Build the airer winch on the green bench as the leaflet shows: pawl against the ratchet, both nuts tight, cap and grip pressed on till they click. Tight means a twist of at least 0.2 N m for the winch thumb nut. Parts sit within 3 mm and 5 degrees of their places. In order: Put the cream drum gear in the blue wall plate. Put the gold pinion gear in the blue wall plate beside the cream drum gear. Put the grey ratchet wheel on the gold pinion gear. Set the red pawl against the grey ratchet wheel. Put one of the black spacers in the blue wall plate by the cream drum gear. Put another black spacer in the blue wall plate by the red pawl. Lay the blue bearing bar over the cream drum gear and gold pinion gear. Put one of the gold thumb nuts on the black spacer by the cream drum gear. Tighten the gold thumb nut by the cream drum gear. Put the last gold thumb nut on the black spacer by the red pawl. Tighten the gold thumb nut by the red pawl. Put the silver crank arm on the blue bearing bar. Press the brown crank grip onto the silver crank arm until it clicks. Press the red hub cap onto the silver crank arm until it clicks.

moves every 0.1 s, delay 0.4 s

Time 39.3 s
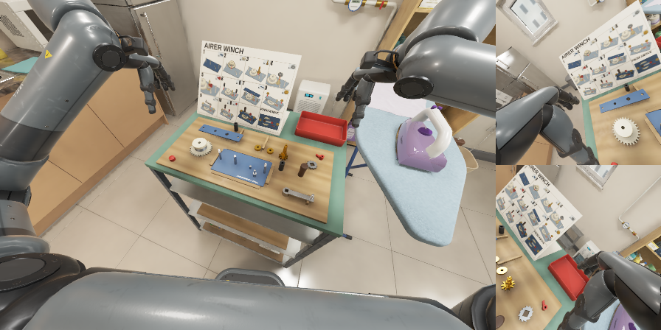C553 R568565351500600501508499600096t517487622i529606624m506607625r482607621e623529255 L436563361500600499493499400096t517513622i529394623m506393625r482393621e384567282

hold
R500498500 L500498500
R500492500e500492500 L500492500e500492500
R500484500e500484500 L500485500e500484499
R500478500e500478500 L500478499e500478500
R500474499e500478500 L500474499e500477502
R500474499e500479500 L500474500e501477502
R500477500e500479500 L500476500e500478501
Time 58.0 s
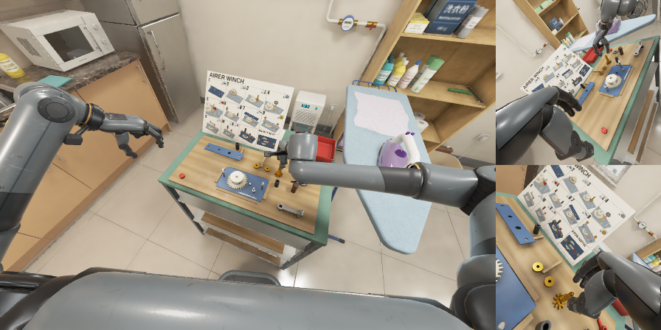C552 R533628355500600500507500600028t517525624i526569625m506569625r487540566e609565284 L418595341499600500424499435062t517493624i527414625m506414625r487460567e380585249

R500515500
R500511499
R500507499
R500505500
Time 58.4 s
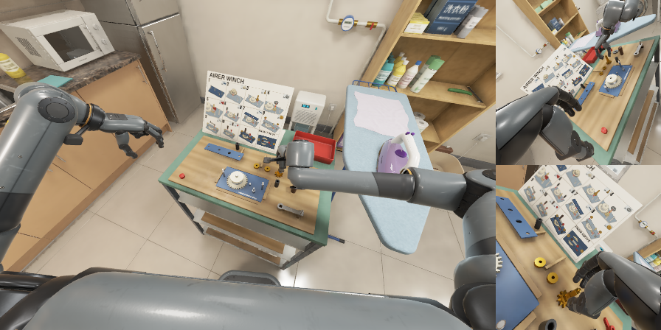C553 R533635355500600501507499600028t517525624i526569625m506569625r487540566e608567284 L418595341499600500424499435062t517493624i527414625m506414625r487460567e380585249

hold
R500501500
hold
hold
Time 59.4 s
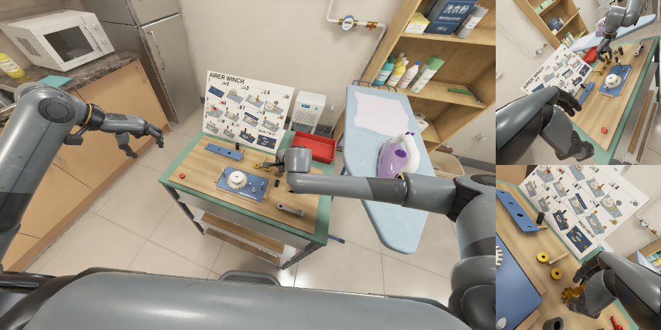C552 R533640355500600501507499600026t517525624i525568625m506568625r487540566e607571284 L418595341499600500424499435062t517493624i527414625m506414625r487460567e380585249

Rt500499500i499493500m500495500
Ri500498500m500495500
Ri500499499m500495500
Rm500494500
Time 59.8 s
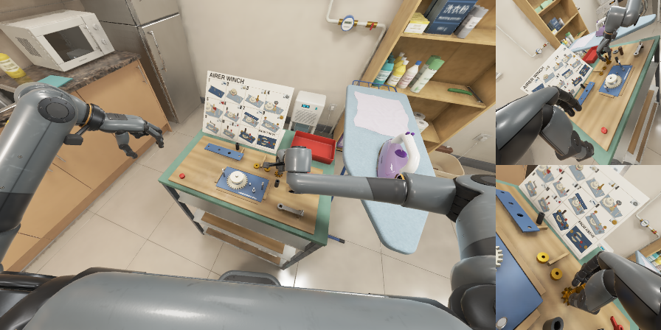C552 R533640355500600501507499600012t517532624i525560625m506561625r487540566e607571284 L418595341499600500424499435062t517493624i527414625m506414625r487460567e380585249

Rt500509498i499493498m500498498
Rt501515496i499491498m500497497r500500497
Rt501518494i499490497m500496496
Rt502515495r500500497
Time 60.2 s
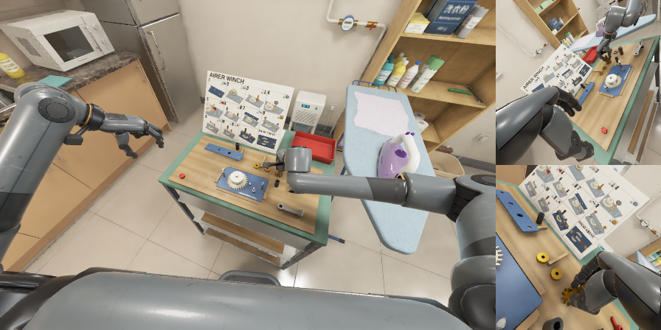C553 R533640355500600501507499600009t517531624i524556625m506556625r487540566e607570284 L418595341499600500424499435062t517493624i527414625m506414625r487460567e380585249

Rm500494497r500500497
Rr500500497
Rr500500497
hold
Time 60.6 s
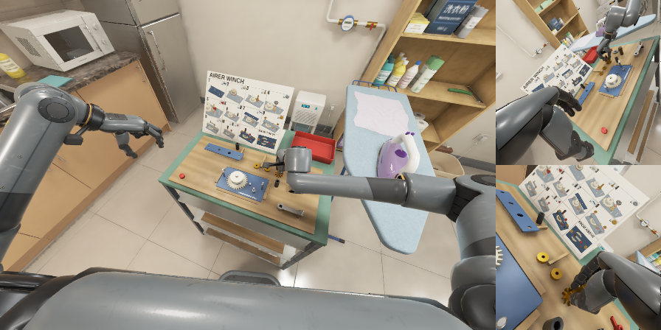C552 R533640355500600501507499600005t516533624i524554625m506555624r487540564e607571284 L418595341499600500424499435062t517493624i527414625m506414625r487460567e380585249

Rr500501497
R500496500
R500490500
R499482499r500501499
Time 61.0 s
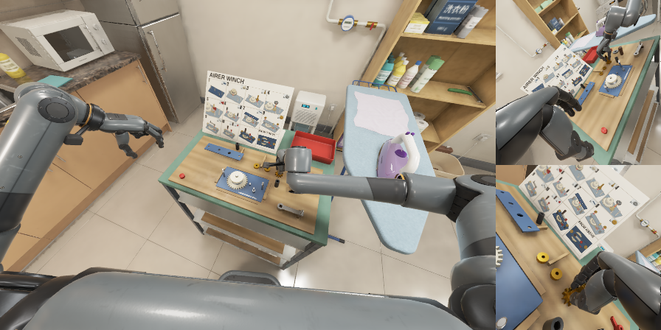C553 R533640355500600501507499600005t516533623i524554625m506555624r487540560e607571284 L418595341499600500424499435062t517493624i527414625m506414625r487460567e380585249

R497475498500498500500e503486502
R490469496500496500500r500501499e502483504
R479467491500495500500t503517495i499490496m500493497r500501499e497486508
R467473485500494500500t503518494i499489496r500501499e490494513
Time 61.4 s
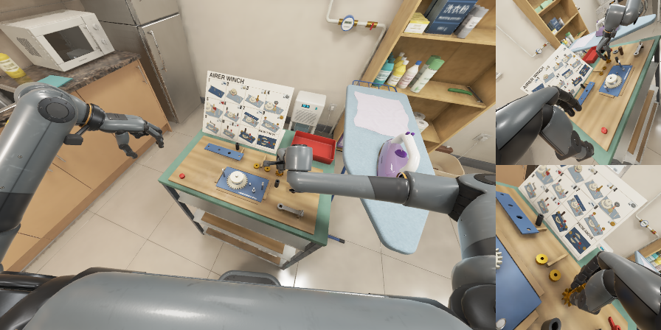C553 R533638355499600501507499600005t516533623i524554625m506555624r487541558e607570284 L418595341499600500424499435062t517493624i527414625m506414625r487460567e380585249

R458484481500493500500t503519493i499488495m500492496e483502517
R454495479500493499500e477507520
R454503479500494500500
R460510482500494500500
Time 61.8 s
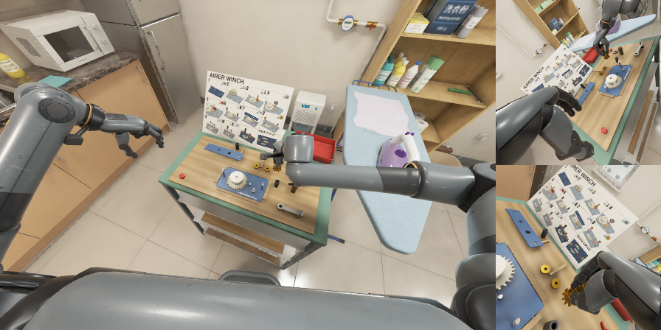C552 R526625352499600501501499600004t516533623i524554625m506555624r487542557e608564285 L418595341499600500424499435062t517493624i527414625m506414625r487460567e379585249

R471518487500495500500
R483522492500497500500
R493521497
R500515499500499501500
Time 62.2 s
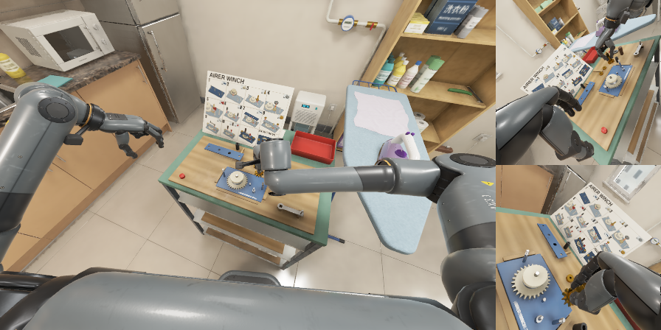C553 R507624344499600501492499600004t516534623i524554625m506555624r486543556e599567293 L418595341499600500424499435062t517493624i527414625m506414625r487460567e380585249

R501507499
hold
hold
R500502500500501501500
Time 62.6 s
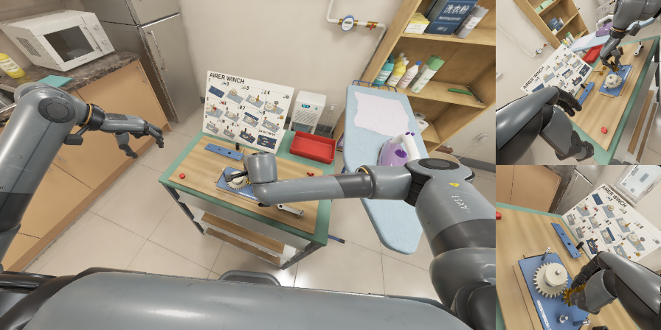C553 R501632341500600501488499599004t516534623i524554625m506555624r486543556e593573296 L418595341499600500424499435062t517493624i527414625m506414625r487460567e380585249

R500505500e500500500
R500506500501501501500
R500505500
R500505500500500500500
R500505500
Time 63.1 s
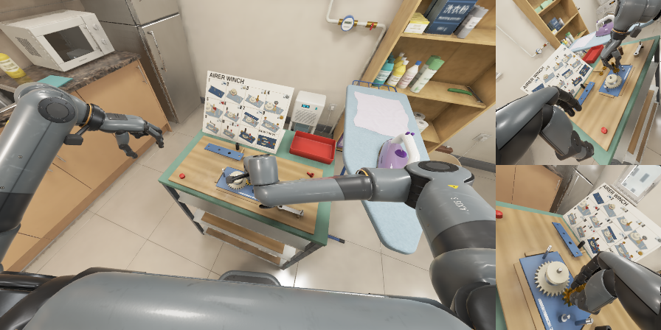C553 R501634341499600501488499599004t516534623i524554625m506555624r486543556e593574295 L418595341499600500424499435062t517493624i527414625m506414625r487460567e380585249

R500504500
R500502500
hold
R501500499
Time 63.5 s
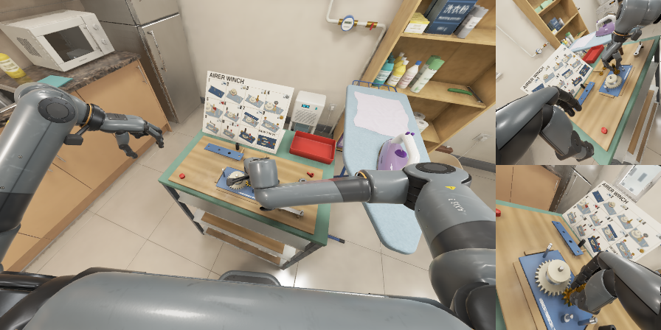C553 R501636341498600502488498599004t516534623i524554625m506555624r486543556e593575294 L418595341499600500424499435062t517493624i527414625m506414625r487460567e380585249

hold
hold
R500501500
R500503500
